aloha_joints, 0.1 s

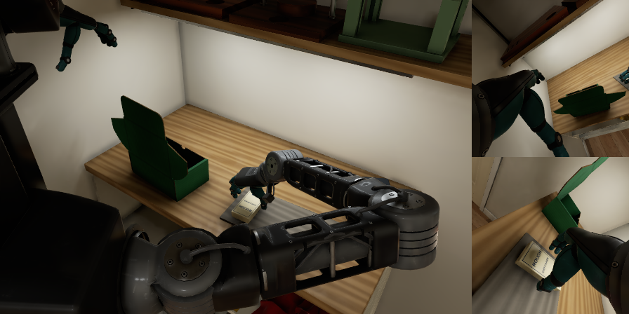R joints 105 78 -124 111 100 -32 -42, 512 -325 42, 22 -9 -97, 49 87 3, 75, tips 15 1 125, 21 92 126, 4 91 125, -12 93 122. L joints 95 23 -50 88 69 -102 32, 560 65 429, 0 0 -100, -91 40 0, 96, tips 15 36 106, 21 -130 107, 4 -130 108, -13 -130 104. Torso joints 425. Base. Camera -278 -326 778, 80 4 -60, 5 -100 0
[1.666, 0.398, -0.879, 1.529, 1.203, -1.781, 0.566, 1.00, 0.015, 0.036, 0.106, 0.021, -0.130, 0.107, 0.004, -0.130, 0.108, -0.013, -0.130, 0.104, 1.836, 1.357, -2.157, 1.936, 1.745, -0.560, -0.726, 0.79, 0.015, 0.001, 0.125, 0.021, 0.092, 0.126, 0.004, 0.091, 0.125, -0.012, 0.093, 0.122, 0.425, 0.000, 0.000, 0.000]

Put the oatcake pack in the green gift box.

[1.666, 0.398, -0.879, 1.529, 1.203, -1.781, 0.566, 1.00, 0.015, 0.037, 0.106, 0.021, -0.130, 0.107, 0.004, -0.130, 0.108, -0.013, -0.130, 0.104, 1.802, 1.343, -2.162, 1.918, 1.745, -0.522, -0.741, 0.60, 0.015, 0.011, 0.125, 0.021, 0.081, 0.126, 0.004, 0.079, 0.126, -0.012, 0.082, 0.122, 0.425, 0.000, 0.000, 0.000]
